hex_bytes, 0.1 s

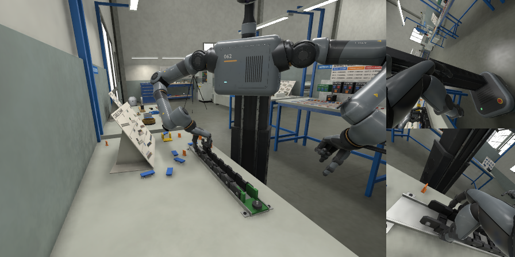R 43 366 915, 5 100 6, 99 -6 16, 36, tips 17 9 124, 26 78 125, 6 45 63, -14 43 56. L 452 317 612, -36 90 23, -34 10 -93, 54, tips 17 1 123, 28 -94 125, 6 -44 75, -13 -40 66. Base. Camera 410, -1 27 96, 100 3 0

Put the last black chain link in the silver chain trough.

8008008008008008009507FD7DC8008028188028008008008008008008008008008008008006F1800800800800800800800800800800800800800800800
